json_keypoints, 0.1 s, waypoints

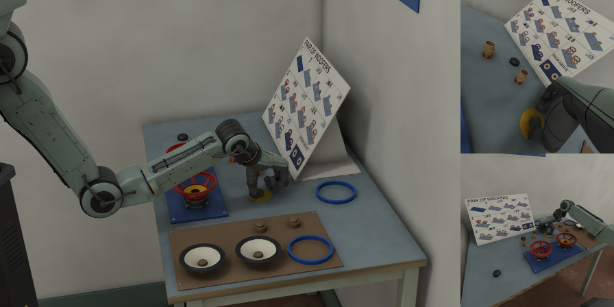R 545 -391 -6, 2 -1 -100, 92 -39 3, 8, tips 22 37 128, 24 76 131, 8 52 90, -13 49 80. Base. Camera -947 -1022 999, 79 39 -48, 42 -91 -5
{"arm": {"points": [542.4, -389.6, 113.8, 532.0, -385.7, -6.5, 558.0, -396.7, -5.8], "thumb": [21.9, 36.9, 128.5], "index": [23.7, 76.4, 130.6], "middle": [8.0, 52.0, 89.8], "ring": [-13.4, 48.7, 79.6]}, "base": [0.0, 0.0, 0.000]}

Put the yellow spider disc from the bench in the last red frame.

{"arm": {"points": [541.8, -389.4, 113.4, 534.2, -386.8, -6.8, 554.6, -395.4, -6.3], "thumb": [21.9, 40.4, 128.5], "index": [23.7, 71.6, 130.4], "middle": [8.0, 52.1, 89.1], "ring": [-13.3, 48.7, 79.2]}, "base": [-0.2, 0.0, 0.000]}
